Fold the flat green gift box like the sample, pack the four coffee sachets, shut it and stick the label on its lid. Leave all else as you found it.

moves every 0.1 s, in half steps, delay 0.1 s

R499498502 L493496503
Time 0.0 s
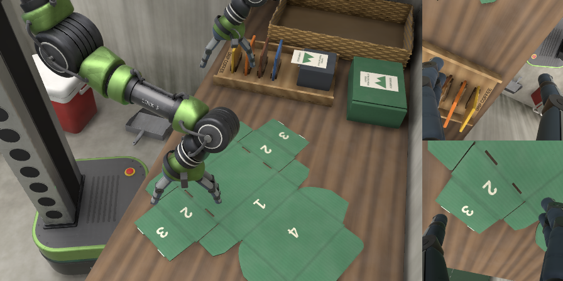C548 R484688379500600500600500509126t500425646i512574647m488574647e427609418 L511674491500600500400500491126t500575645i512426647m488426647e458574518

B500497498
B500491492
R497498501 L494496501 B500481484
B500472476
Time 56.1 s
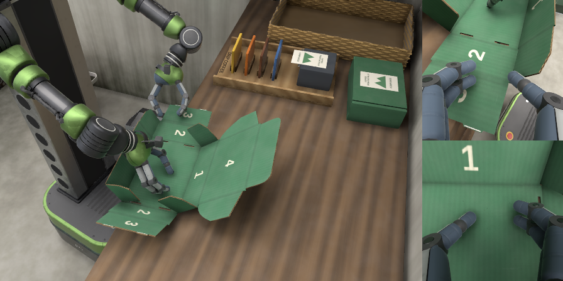C548 R468707407556581480483488402052t500468645i512536646m488537646e370623445 L467703467503560420400505500045t500531645i512469646m488469647e419622544

Rt500482501 L532484413
Rt500482501 L511494409
Rt500481501 L487502409
L466510422
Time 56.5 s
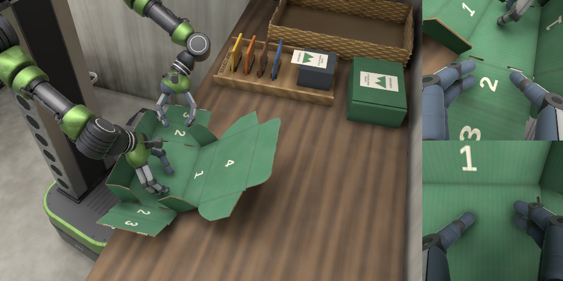C548 R468707406556581480482488402054t500466645i512536646m488537646e370623445 L473701453504560420400505500046t500533645i512469646m488469647e428623539

Rt500480500 L457514442
Rt500479500 L451520462
Rt500478500 L451524476
L470512491
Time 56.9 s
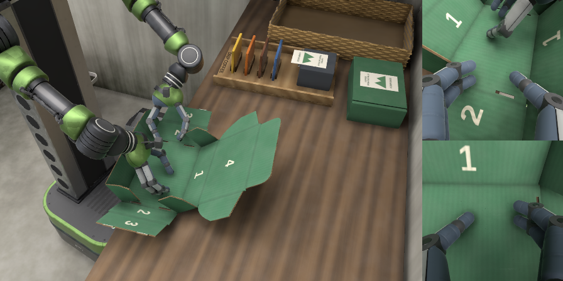C548 R468707406556581480482488402055t500465645i512536646m488537646e370623445 L467703441504560420400505499046t500533645i512469646m488469647e430623537

Rt500478500 L507488512
Rt500477500 L538468533
L552460552501500503500
L549464574502500504500
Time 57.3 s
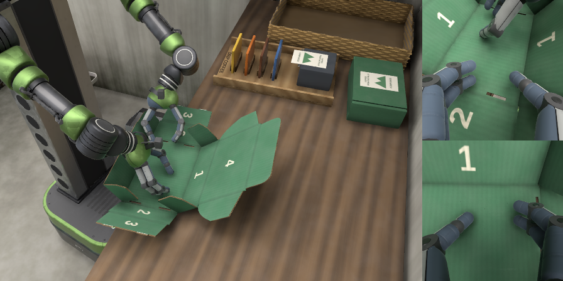C548 R468707406556581480482488402055t500464645i512536646m488537646e370623445 L466702443503560420400505500046t500532645i512469646m488469647e428623539

Rt500476500 L542470596503500509500
L519486593504494498500t500508500i500491500m500491500
L493508568500484476500t500511500i500488500m500488500
Rt500475500 L468530541498476453500t500507500i500492500m500492500
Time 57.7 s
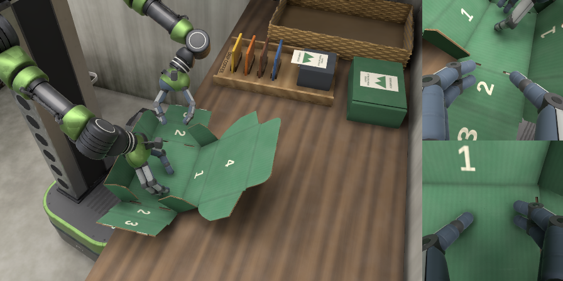C548 R468707406556581480482488402056t500464645i512536646m488537646e370623445 L472697457504561421400504498053t500536646i512466646m488466647e421623543

L455542527497474440500t500511500i500489500m500489500
L459542532498474436500t500506500i500494500m500494500
Rt500477500 L470538545499474434500t500513500i500487500m500487500
L487530559500472435500t500506500i500495500m500495500
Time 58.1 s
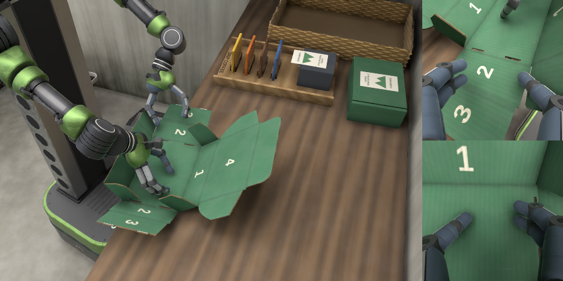C548 R468707406556580480482488402058t500461645i512536646m488537646e370623445 L466704462535554423408536484075t500546646i512455647m488455647e409619557

Rt500478500 L502524569503472435500t500515499i500488500m500488500
Rt500484500 L507528568506478444500t500527499i500484500m500484500
Rt500491500 L508528549t500540496i500480500m500484500
Rt500498501 L506530531510494482500t500546493m500486499
